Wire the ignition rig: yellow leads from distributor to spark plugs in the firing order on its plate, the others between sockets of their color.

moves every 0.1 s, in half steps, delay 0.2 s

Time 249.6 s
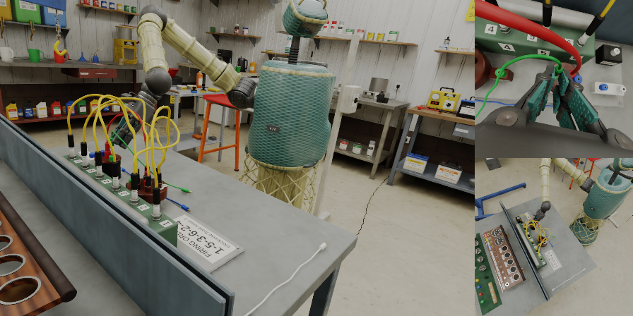C520 R413577489456582463436501577010e407477614

R502522500
R502522500
R500520498
R500512498
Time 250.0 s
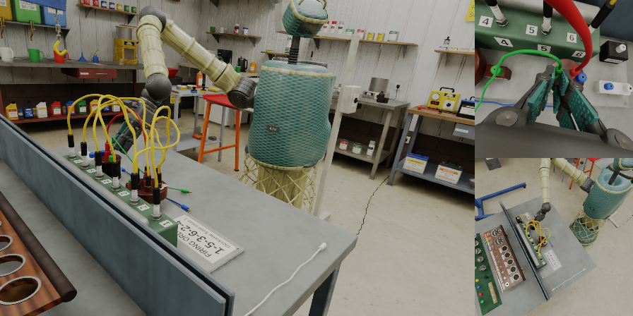C520 R414583489456582463436501577010e407478612

hold
R500512500
hold
hold
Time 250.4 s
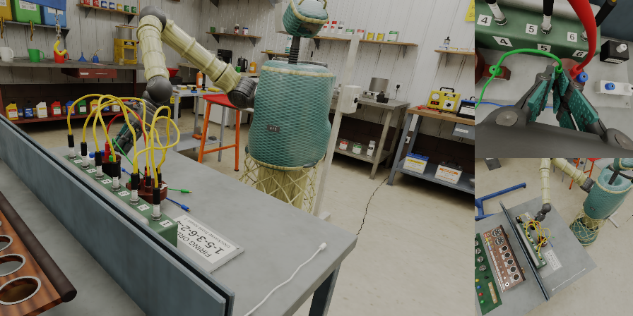C520 R414583489455581462436501577010e407478611

R502508500
R503504503
R507504504
hold
R505502503
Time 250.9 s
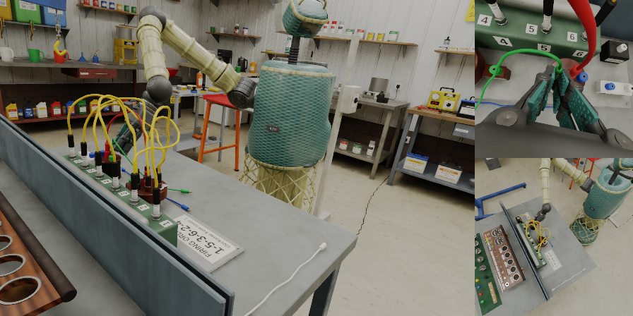C520 R414583489455581462436501577010e407478611

R500502498
R497502497
R493504494
R492504492
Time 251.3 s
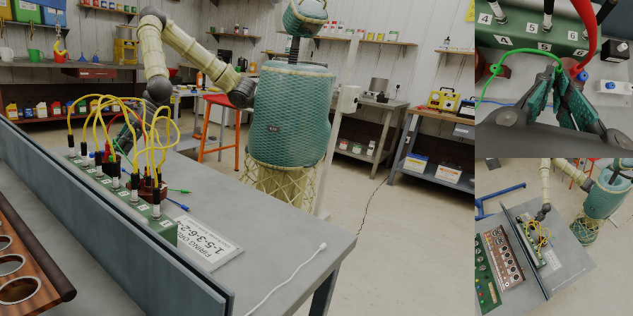C520 R414583489456582463436501577010e407478611

R492504492
hold
hold
hold
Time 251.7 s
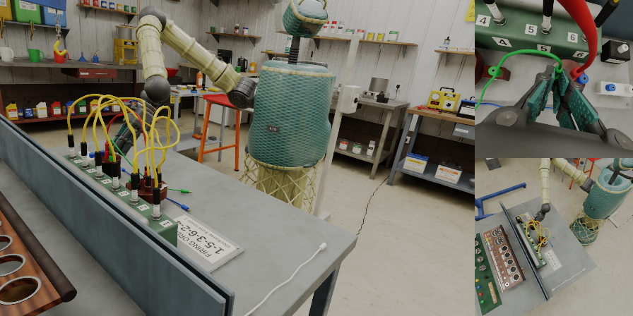C520 R413584488456582463436501577010e407478610

hold
R500508500502500500500
R500512502
R500518502502500499500
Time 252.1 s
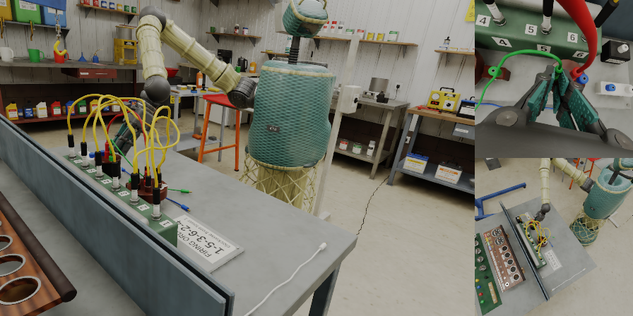C520 R413584488456582463436500577010e407478610

R500524502503500495500
R498528501
R498530500506500493500
R499524498506500493500
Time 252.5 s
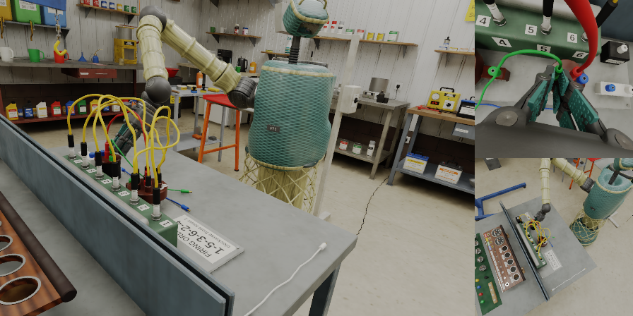C520 R413584488455581462436501577010e407478610

R500520500
R500524500
R500528500
hold
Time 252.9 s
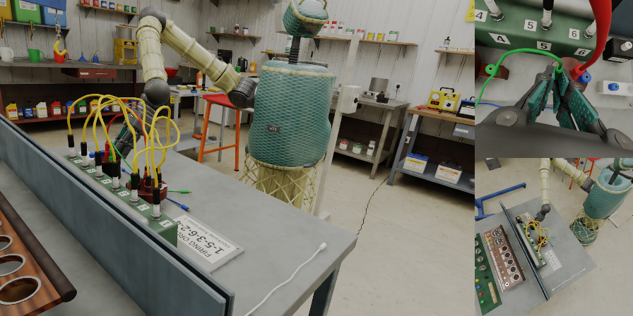C520 R413586488456582463436501577010e407479609

R498528500
hold
hold
R498512500
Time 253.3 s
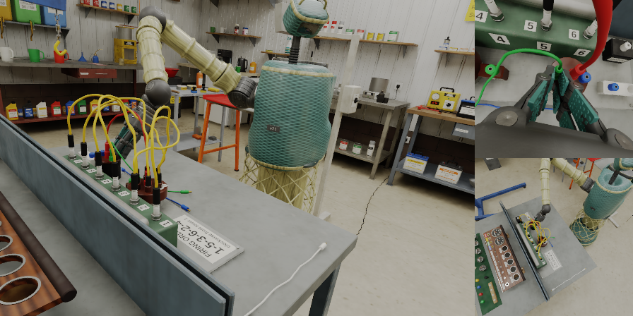C520 R413586488455581463436500577010e407479609

R498498500
R498494500
hold
hold
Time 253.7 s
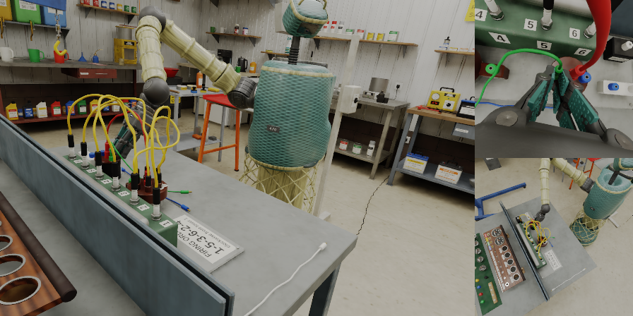C520 R413586488458584465436500577010e407479610

hold
R500496498500500500510
R500496498500500500506
hold
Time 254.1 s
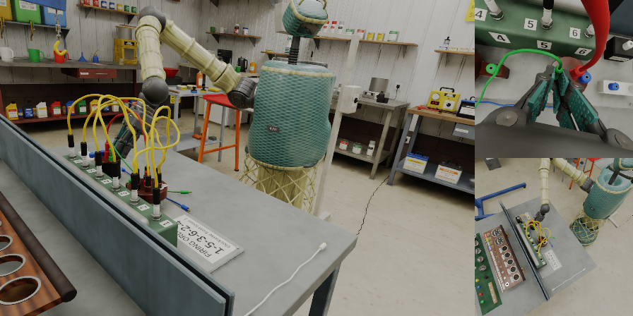C520 R413586488459584465436501577010e407479610

hold
hold
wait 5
R507492504
R512484509
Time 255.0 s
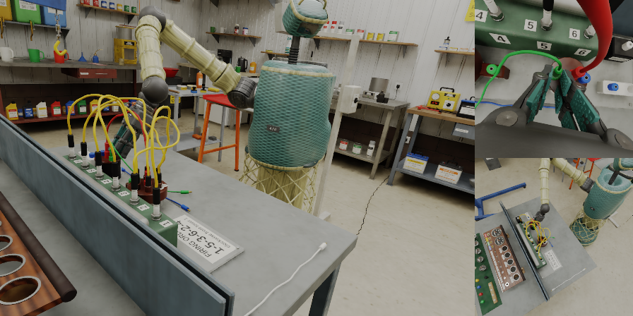C520 R413585488459584465436501577016e407478610

R519472515
R524460519e504484524
R529446524e508480533
R534438529e511474536
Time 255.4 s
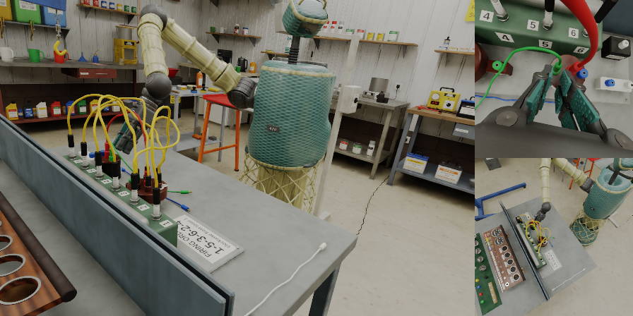C520 R416581491459584465436501577016e408476612

R538430530e515470539
R540430529502502500503e516470535
R547446526505504497500
R556466523506506493506
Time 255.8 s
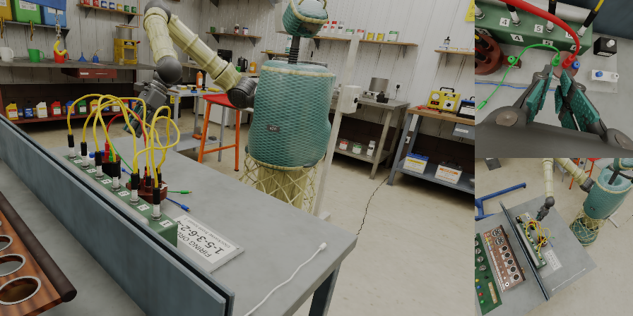C520 R423567497458584465436501577016e410471620

R570502516509512488500
R584532511512518485506e527482443
R594558503516522479500e524494422
R598574496517524475500e521504408
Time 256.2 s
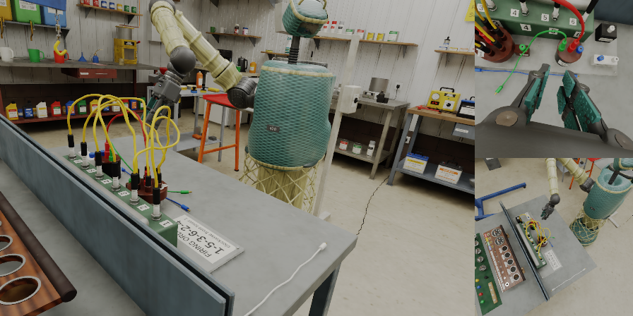C520 R437563501462588472442501581028e415465621

R595580485515524475500e519516400
R590580471513524474500e516528397
R577580458513524472500e512540398
R563578446511522472503e504552404
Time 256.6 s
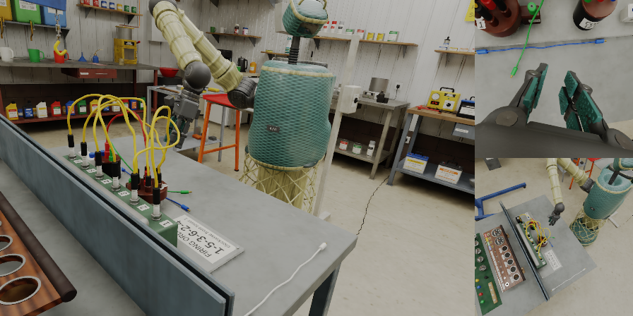C520 R457578499474596488457500590031e420465602

R537570435509522473500e496560418
R510558430506520477500e487564437
R490546435503514482500e485560455
R479538445501510488500e486550467
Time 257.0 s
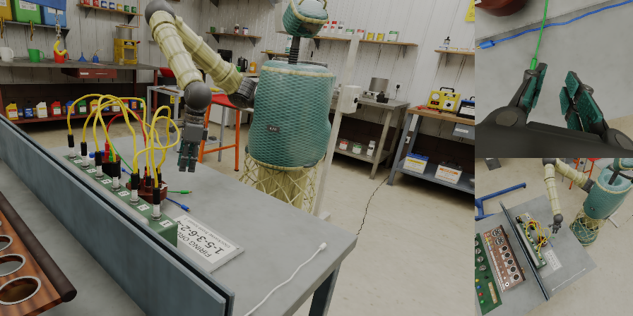C520 R468594487491600499473499596034e422475581

R481526462500506492500
R487516478499504496500
R494506490
hold
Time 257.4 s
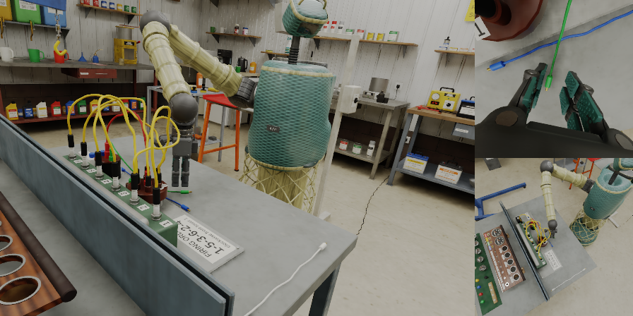C520 R465601477500600501480499598034e419486572

hold
R500500500
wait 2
R501512496500494500497
R500526494500488500500
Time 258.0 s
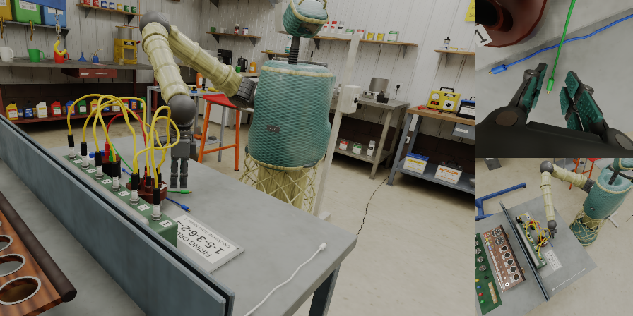C520 R464602476500600500480500598034e419486572

R499534496
R499534498e494518490
R500526500
R500520500
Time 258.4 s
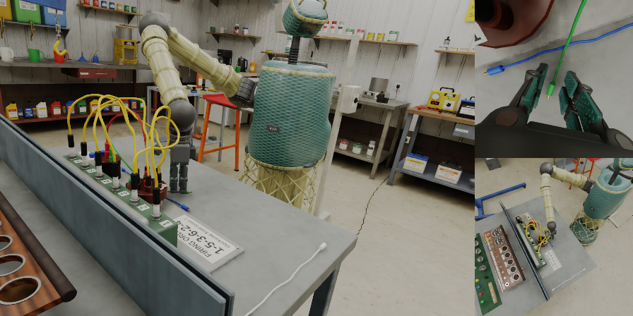C520 R464606475500600500475500597031e419489570

hold
R502512500500500500490
R501512502500500500490
R502512500500500500490
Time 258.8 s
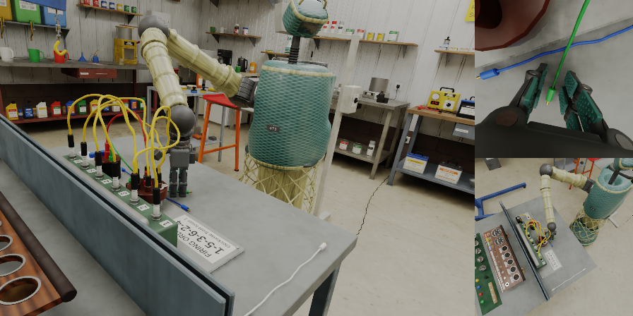C520 R464609475500600500475500597031e419491569

R500512500500500500490
R500512500500500500490
R500510500500500500489
hold
